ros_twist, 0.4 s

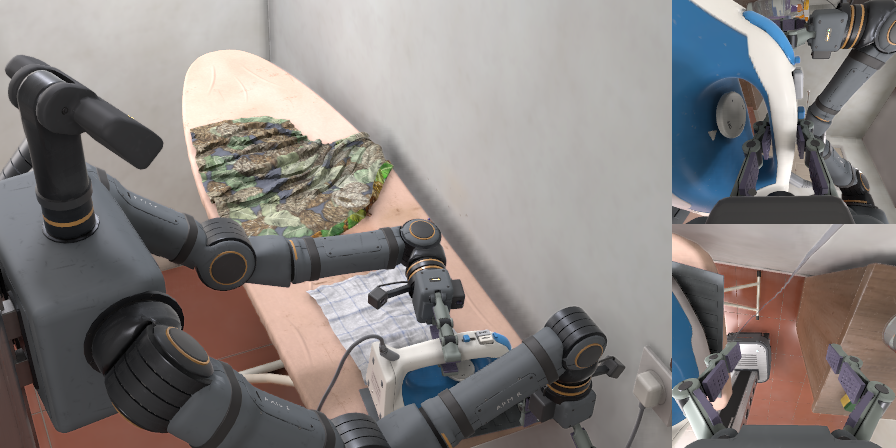R 599 -328 67, 0 0 -100, 0 -100 0, 106. L 534 -152 130, -34 -93 -13, -3 -13 99, 25. Camera -171 -1077 1342, 37 67 -64, 87 -49 0

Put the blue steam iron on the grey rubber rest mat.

right_twist: {linear: {x: -0.001, y: 0.000, z: 0.001}, angular: {x: 0.00, y: 0.00, z: 0.00}}
right_gripper: {position: 0.106}
left_twist: {linear: {x: -0.001, y: -0.002, z: -0.015}, angular: {x: -0.01, y: 0.01, z: 0.02}}
left_gripper: {position: 0.047}
